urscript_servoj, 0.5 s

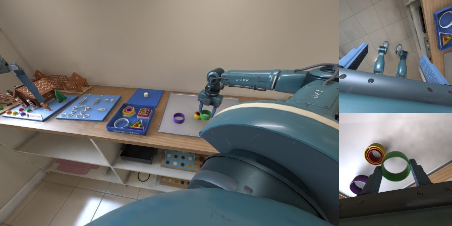R joints 69 107 -81 107 -87 78 -97, 278 -548 77, -1 1 -100, -99 -13 1, 58. L joints 122 12 -104 65 -59 98 -129, 512 57 323, 0 0 -100, 0 -100 0, 110. Torso joints 395. Base. Head -46 40. Camera 89 -61 482, 53 -55 -64, -72 -70 0
servoj([1.1988, 1.8604, -1.4054, 1.8634, -1.5177, 1.3663, -1.6958]) # right
rq_move(121) # right
servoj([2.1372, 0.2140, -1.8183, 1.1364, -1.0233, 1.7044, -2.2518]) # left
rq_move(0) # left
set_torso([0.395])
set_base([0.000, 0.000, 0.0000])
set_head([-0.7992, 0.6997])

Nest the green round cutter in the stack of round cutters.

servoj([1.1833, 1.6979, -1.3644, 1.6776, -1.5389, 1.3945, -1.7197]) # right
rq_move(132) # right
set_base([0.000, 0.000, 0.0002])
